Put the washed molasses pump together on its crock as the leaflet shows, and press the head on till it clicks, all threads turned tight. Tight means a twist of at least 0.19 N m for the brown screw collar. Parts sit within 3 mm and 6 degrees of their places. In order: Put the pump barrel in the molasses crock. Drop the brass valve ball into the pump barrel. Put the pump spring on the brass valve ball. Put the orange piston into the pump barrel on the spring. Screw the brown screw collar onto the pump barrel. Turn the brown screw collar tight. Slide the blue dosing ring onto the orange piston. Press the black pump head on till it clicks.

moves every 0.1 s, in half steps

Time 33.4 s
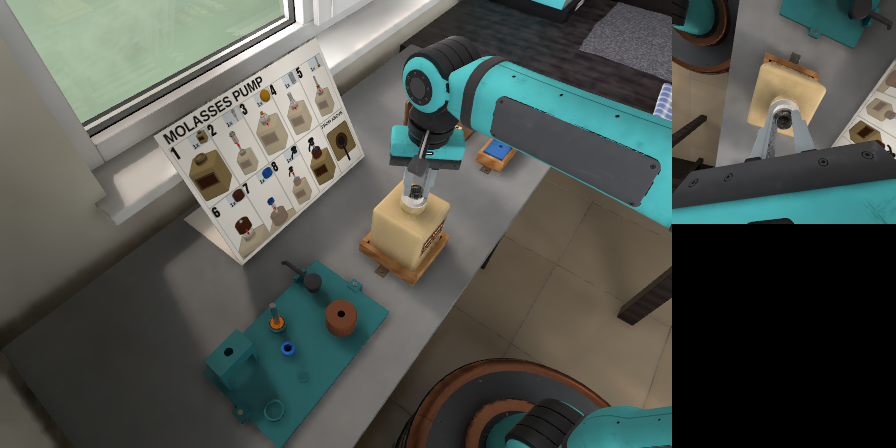C552 R536637371500600500401500511022

hold
R500498500500500500516
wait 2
R502498498
hold
R502492498
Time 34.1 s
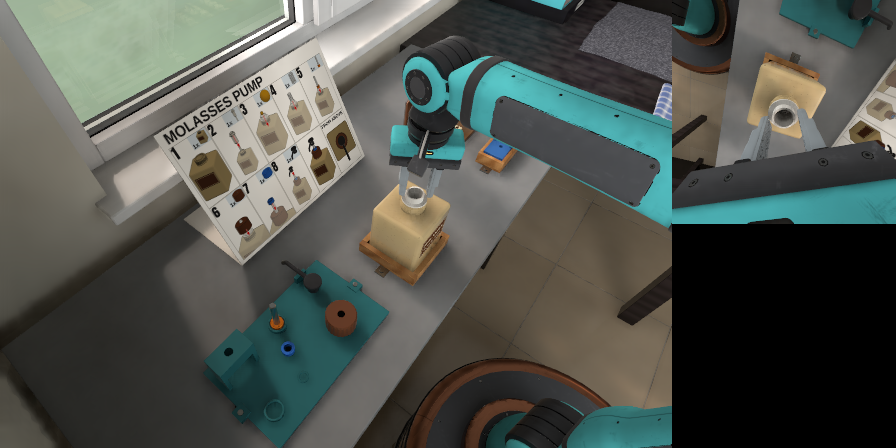C552 R536637371500600500401500511038

R498486496
R485474488
R467468473
R438478452
R415494437
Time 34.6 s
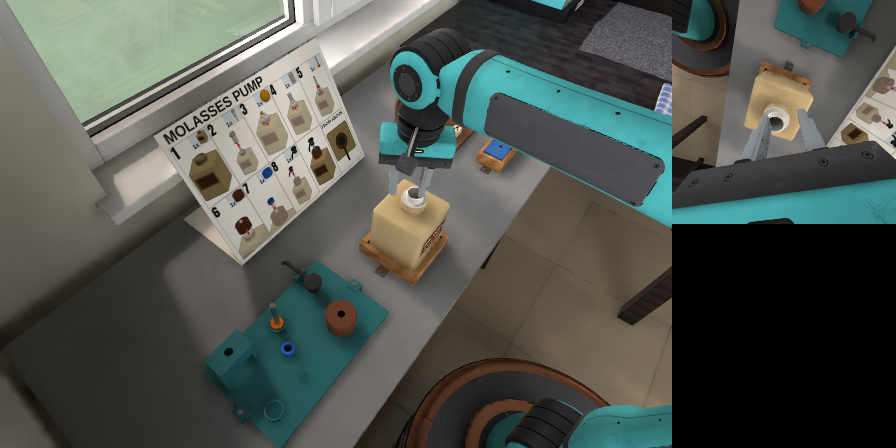C552 R529633367500600500401500511038

R397510425
R393518421498500502496
R391524419
R391524419
R391524419
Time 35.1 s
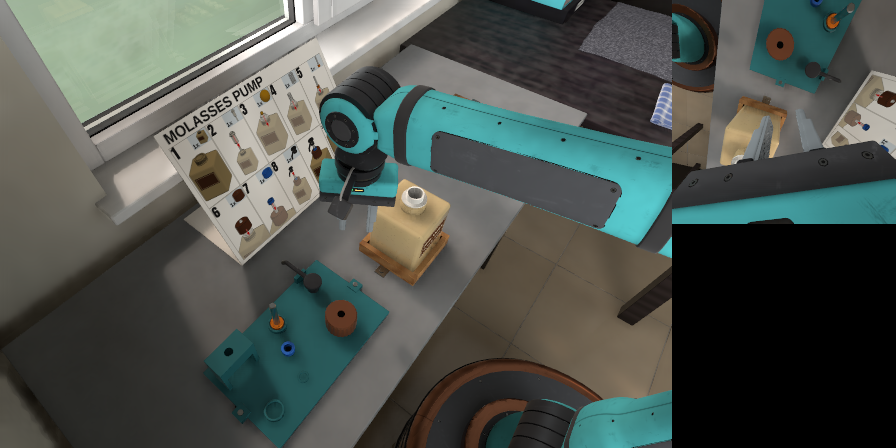C552 R506637350500600500401500511034

R391524419
R391526419
R391526419
R393530421
R399536424
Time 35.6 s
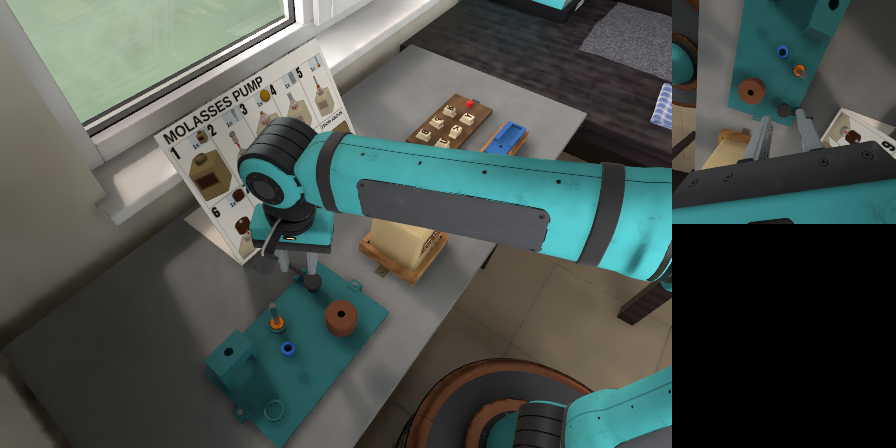C552 R485642335500600500401500511034

R419546438
R443552456
R469544477
R489530489
R498514496500500500500
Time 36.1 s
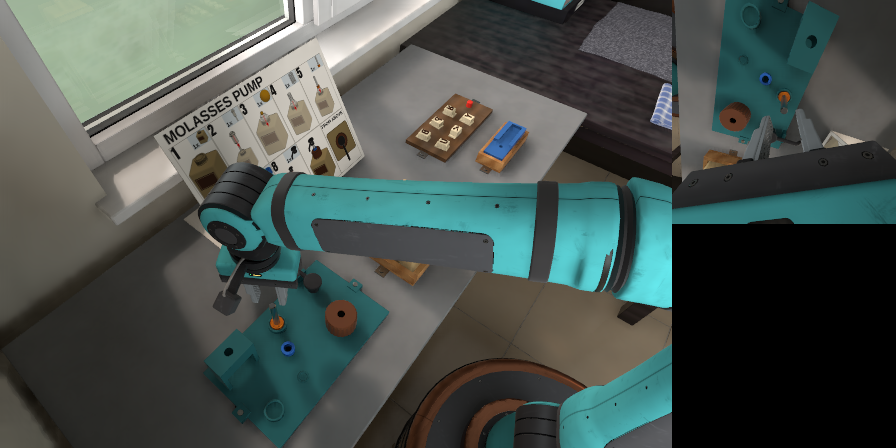C552 R473652326500600500401500511034

hold
hold
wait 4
R504496502
hold
hold
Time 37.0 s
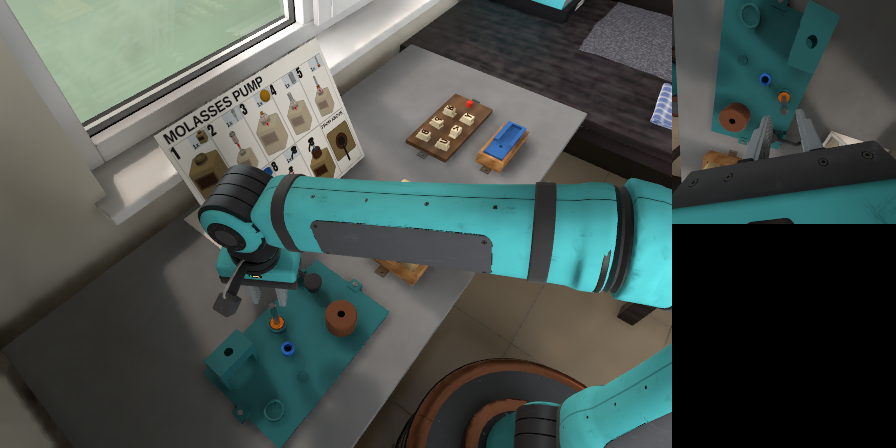C552 R473652326500600500401500511034

hold
R504502500
R504508500
R504524500
R502538502
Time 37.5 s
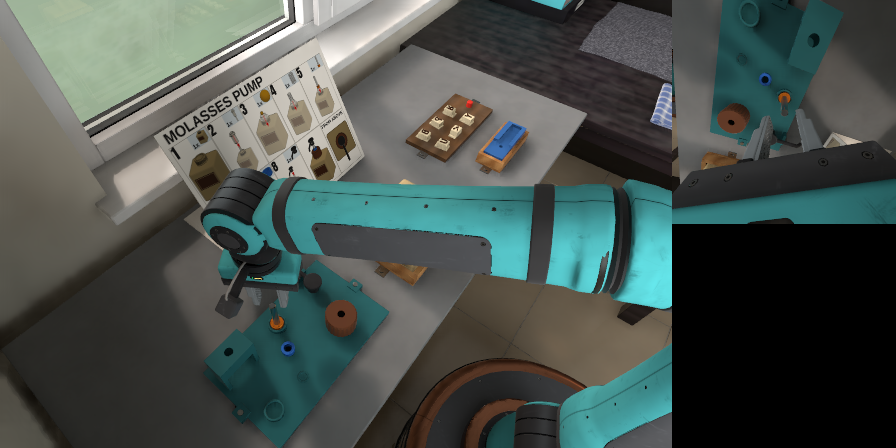C552 R473654326500600500401500511034

R502550502
R502550502
R502538500
R502524500
R502510500
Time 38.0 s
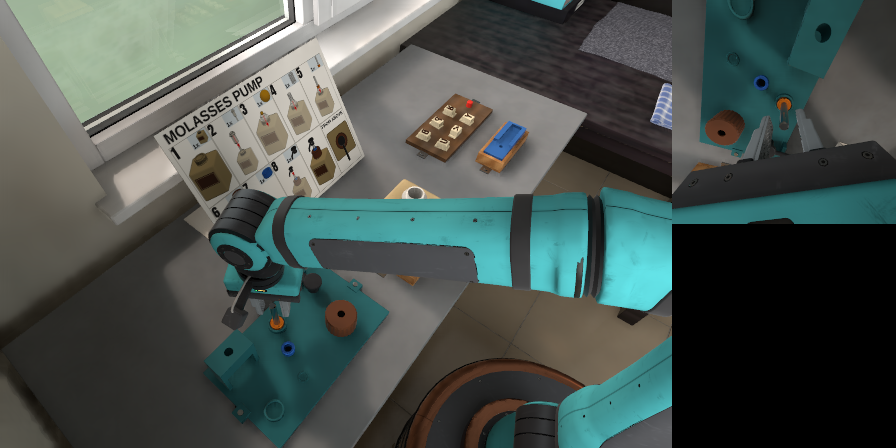C552 R473664327500600500401500511034

hold
hold
R502498500500500500466
hold
hold
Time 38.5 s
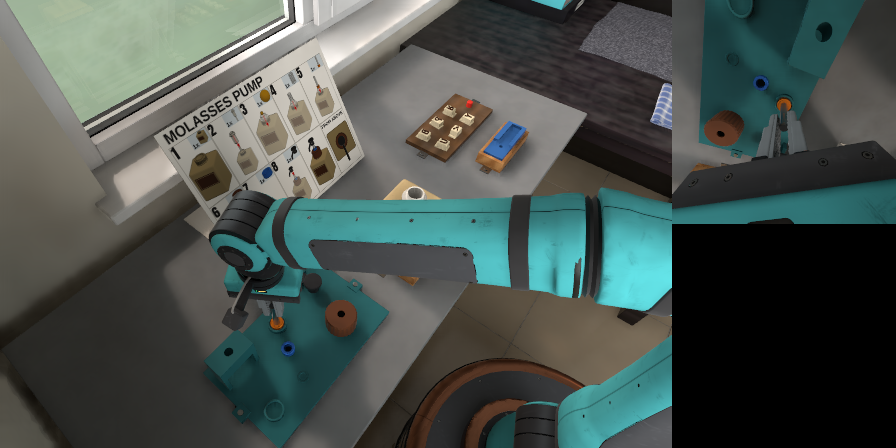C552 R473664327501600500401501511011

hold
R504498500
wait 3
R502496500
R502490500
R506472501
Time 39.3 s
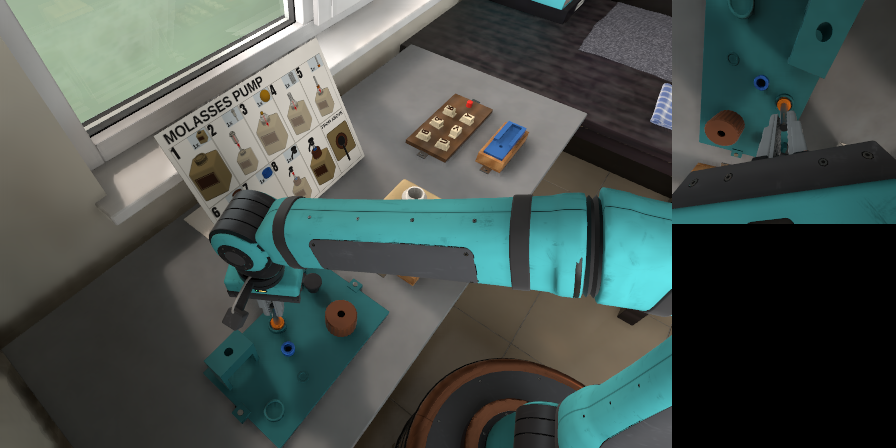C552 R473664327501600500401501511010

R513454507
R530436519
R548424533
R567422547
R580422556
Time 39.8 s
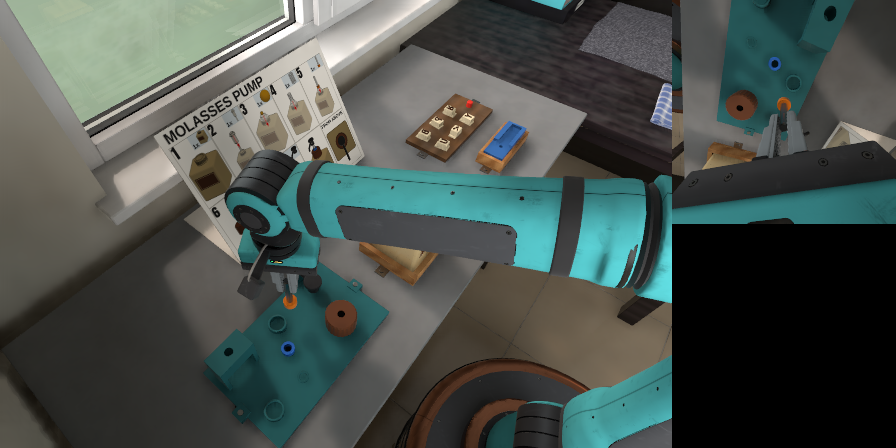C552 R480651331500600500401500511010

R589428563
R593430564
R595432564
R595432564
R596432566
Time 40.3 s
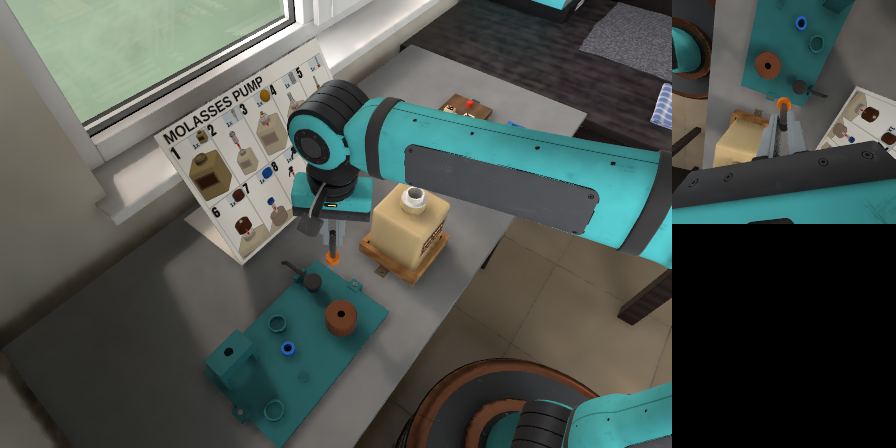C552 R501635346500600500401500511010

R596432566
R594434566
R593434564
R594434566
R595436564
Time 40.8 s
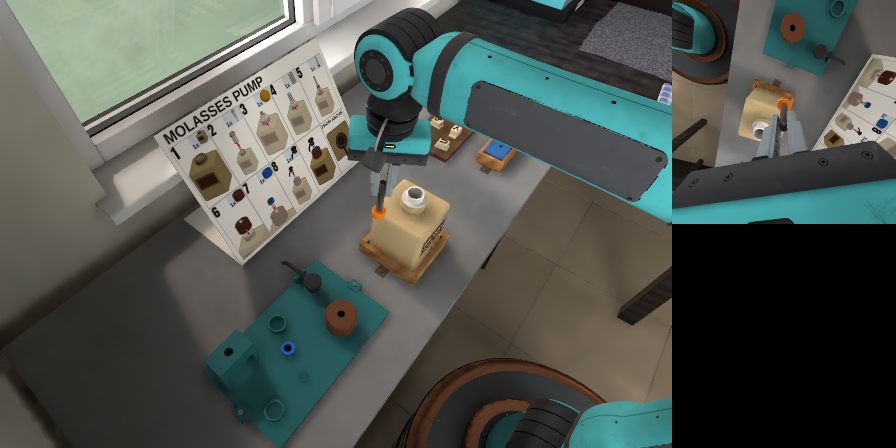C552 R520621361500600500401500511010

R591450563
R585466557
R567492547
R548510533
R526518519
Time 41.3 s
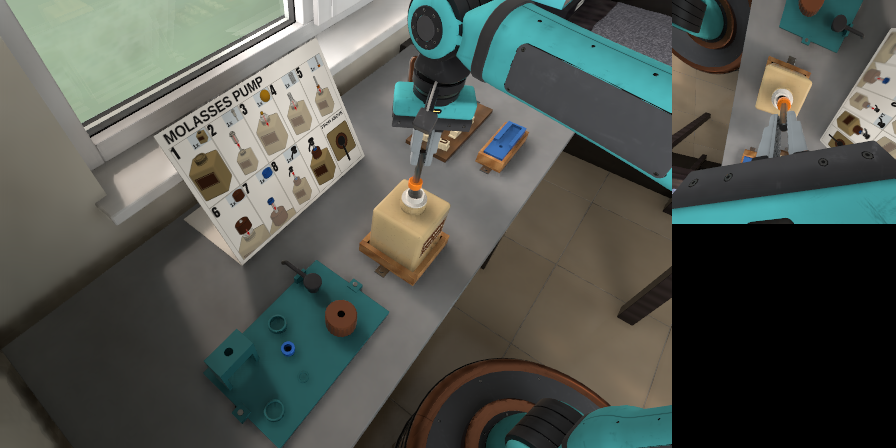C552 R535617371500600500401500511010

R513516509
hold
hold
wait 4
R500498496
hold
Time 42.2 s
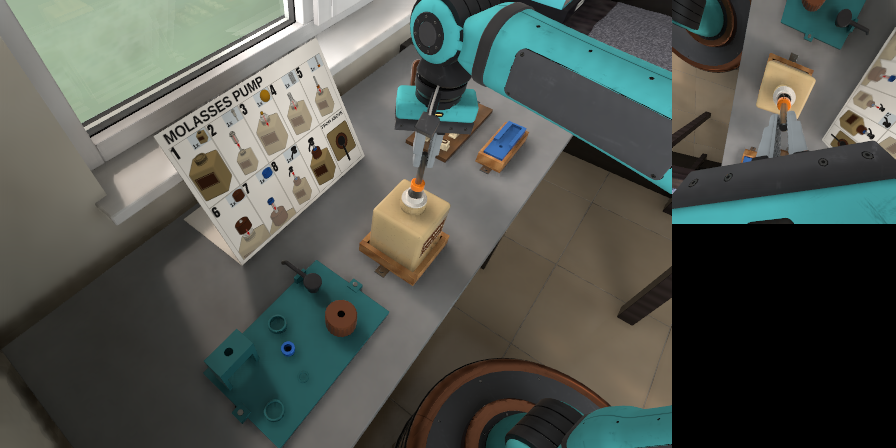C552 R536619372500600500401500511010

hold
hold
hold
R502502498
R502508500
R500516500
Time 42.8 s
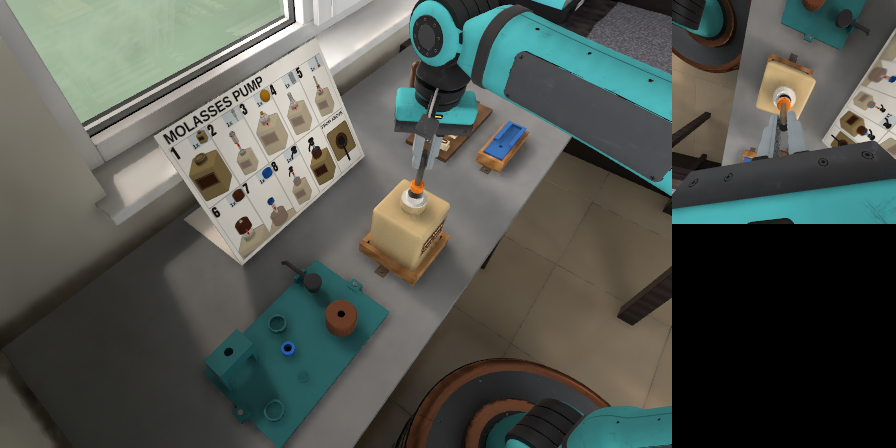C552 R536620372501600500401501511010

R500524500
R500530498
R502536498
R502538498
R502538500
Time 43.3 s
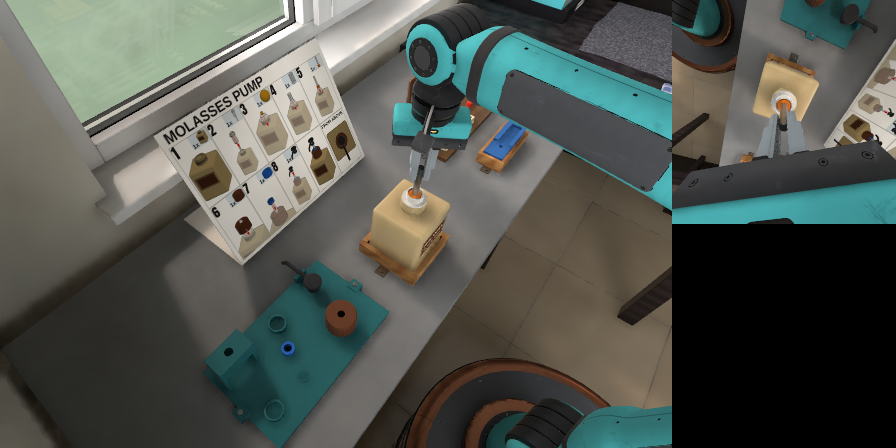C552 R536628372501600500401501511010

R502530500
R500518500
hold
hold
R502500498
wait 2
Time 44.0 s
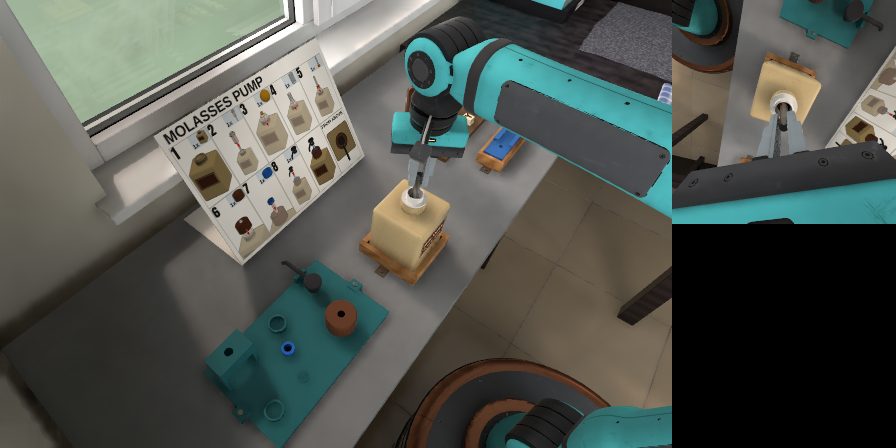C552 R536631372500600500401500511010

R502500498500500500525
hold
hold
hold
R500496498
R500490498
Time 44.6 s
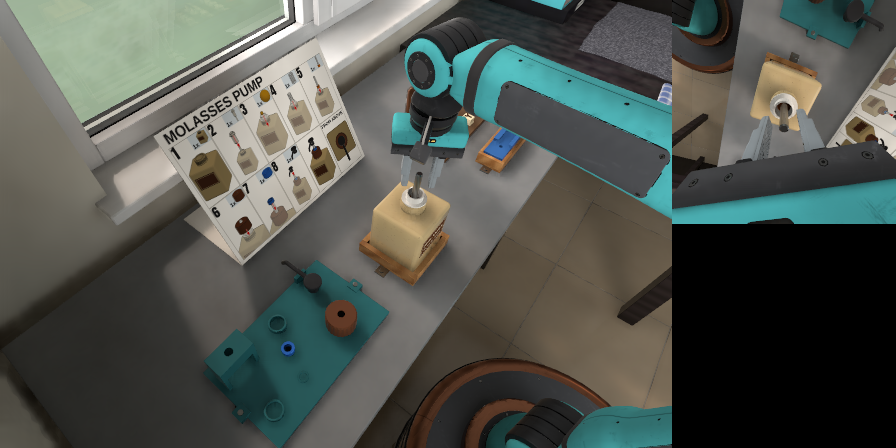C552 R536631372500600500401500511035

R500474496
R499450494
R488440479500496500500
R469450457500490502500
R451482433500486500500
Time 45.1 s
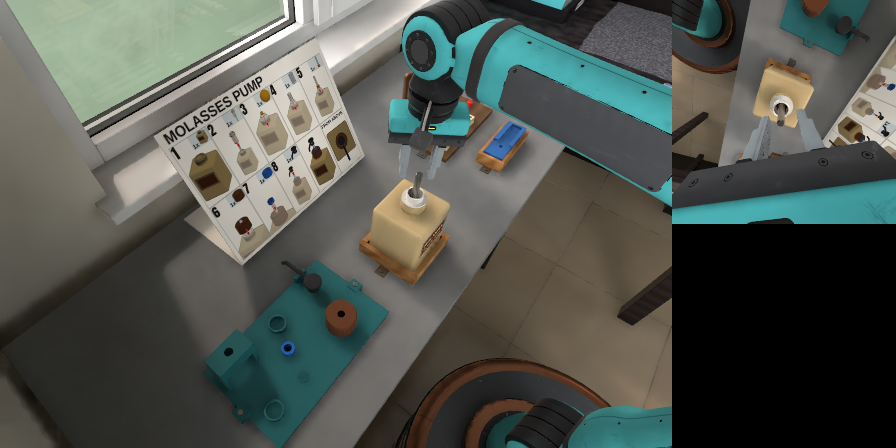C552 R533622368500600500400500507035

R439518417500482500500
R432548410500478500540
R431564409498476502540
R430570406498474502530
R431570406498472502500
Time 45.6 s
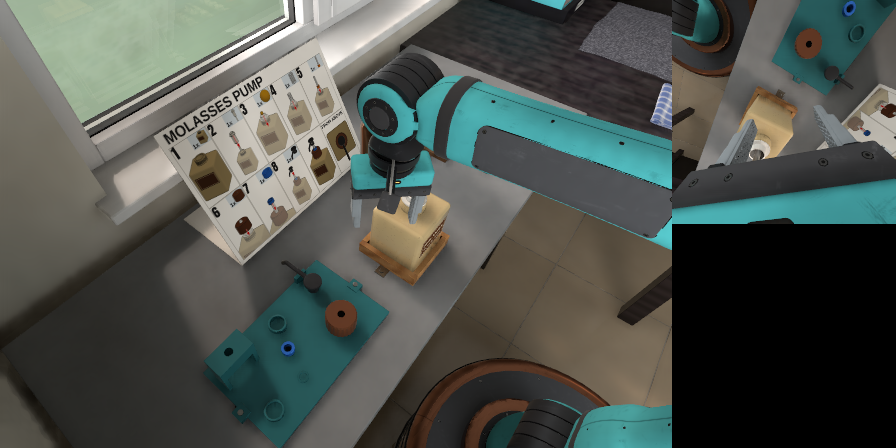C552 R520631351500600500400500493080

R430572407500472500500
R432576410500474502500
R438584417500476502500
R447594428498478502500
R462598444498482501500
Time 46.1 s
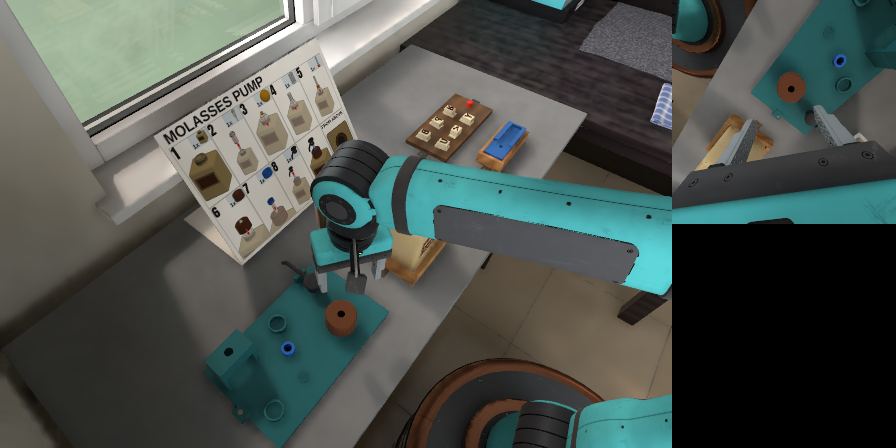C552 R506648333500600501403501474080

R475596462498486501500
R489576480499492502500
R496550492
R501526498
R501510498
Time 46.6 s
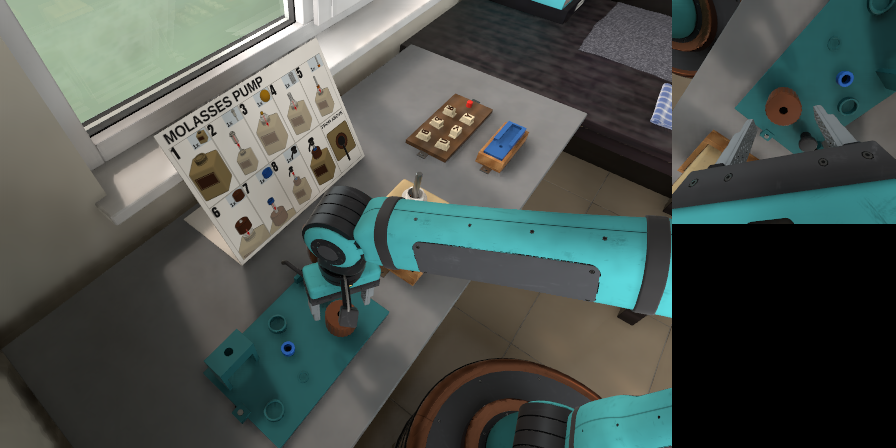C552 R502664328500600500405500468080

hold
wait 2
R502502501
R502508501
R503524499
R503538499
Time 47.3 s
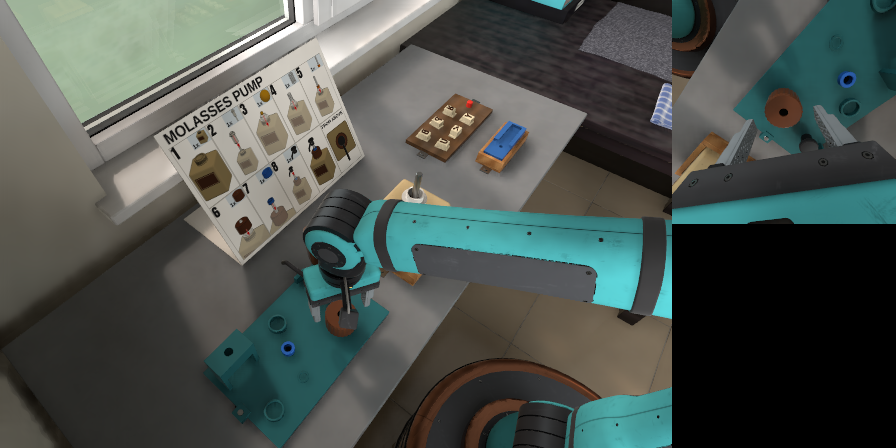C552 R502666328500600500405500468080

R503548499
R502548501
R502538501
R502524501
hold
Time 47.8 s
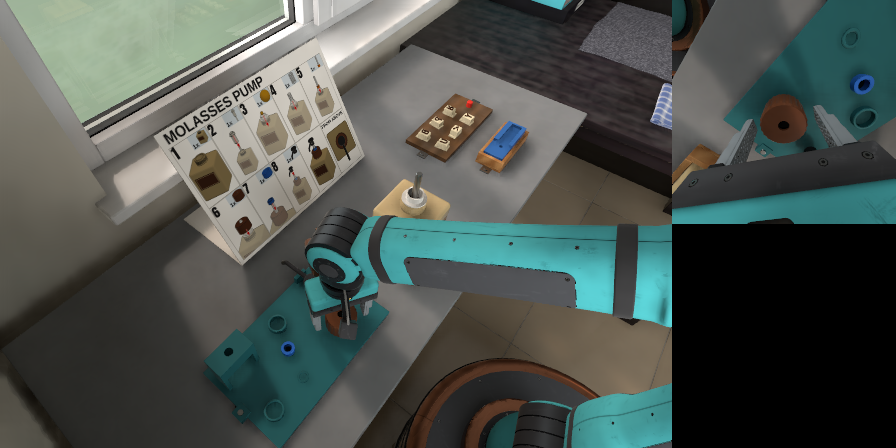C552 R502675328500600500405500468080

hold
hold
R501498498500500500460
R501500498500500500460
R501500498500500500460
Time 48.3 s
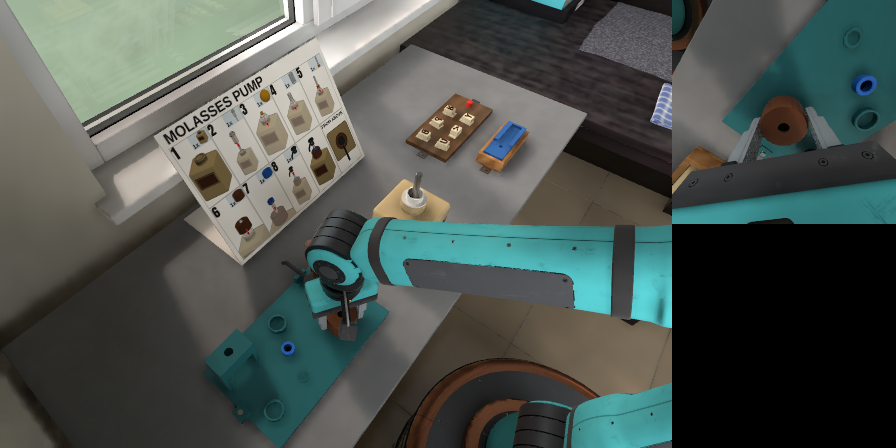C552 R502675328500600500405500468057

R503500499500500500460
R503498499500500500490
R503498499500500500490
R503498499500500500490
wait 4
R500496500
R500492500500498500500
R504480501500492500500
R507466504500482500500
